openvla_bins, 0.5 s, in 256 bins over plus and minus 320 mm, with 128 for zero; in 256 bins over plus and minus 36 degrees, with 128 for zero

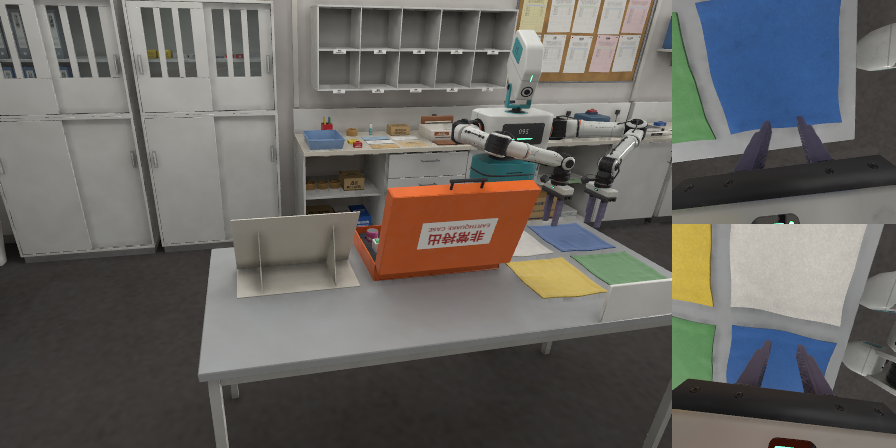R 907 -14 1868, -2 91 41, -21 -41 89, 46. L 1114 -8 1917, -1 91 41, -21 -41 89, 46. Base. Camera 823, 1 -91 -41

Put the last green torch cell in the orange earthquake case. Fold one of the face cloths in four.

131 147 137 128 128 128 91 128 140 133 128 128 128 92 128 128 128
